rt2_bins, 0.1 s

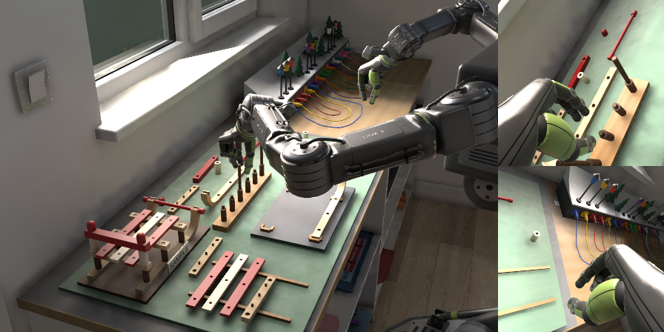R 442 -187 186, 0 0 -100, 91 -41 0, 7, tips 15 31 124, 15 62 125, 6 44 74, -10 40 66, -22 39 60. L 578 236 101, 0 -2 -100, -94 33 -1, 28, tips 15 -25 125, 24 -68 125, 7 -68 125, -10 -40 66, -21 -39 59. Base. Camera -234 1235 763, 55 -70 -46, -79 -61 -2

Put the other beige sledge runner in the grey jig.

0 128 128 128 128 128 128 236 128 128 128 128 128 128 128 128 128 128 128 128 128 128 128 133 129 129 128 128 142 181 128 128 128 128 128 128 128 128 128 128 128 128 128 128 128 128 128 128
